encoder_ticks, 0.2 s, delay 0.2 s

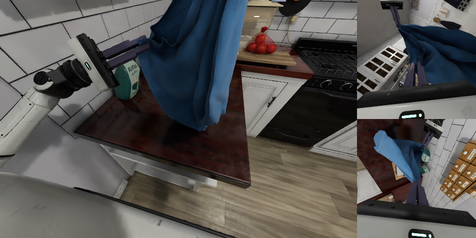R joints 138 18 -74 59 -69 91 -105, 486 -14 1450, 52 49 -70, 10 78 62, 3. L joints 4 58 8 123 141 -29 60, 479 199 1217, 56 -78 27, -32 -50 -81, 7. Torso joints 358. Base. Head 14 49. Camera 146 19 1324, 64 16 -75, 25 -97 0
3624,2247,1201,2720,1266,3083,848,3,2098,2708,2137,3442,3647,1723,2736,7,358,0,0,2048,2210,2601

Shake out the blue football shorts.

3606,2283,1213,2773,1249,3073,708,3,2048,2903,2241,3454,3659,1776,3022,4,358,0,0,2048,2211,2599
